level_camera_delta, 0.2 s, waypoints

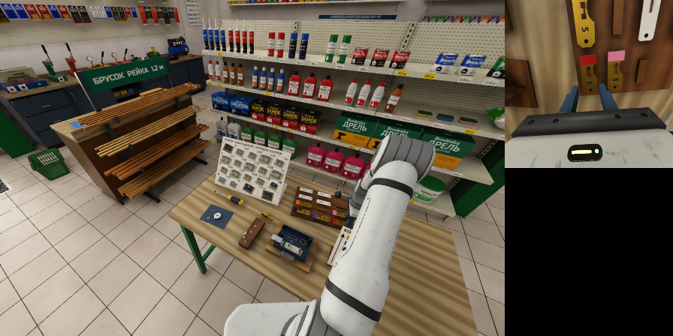R 464 765 527, 1 100 1, 35 -1 94, 38. Base. Camera 824, 0 64 77, 100 0 0

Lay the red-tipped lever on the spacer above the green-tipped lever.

R500508501500500500500 B500500500
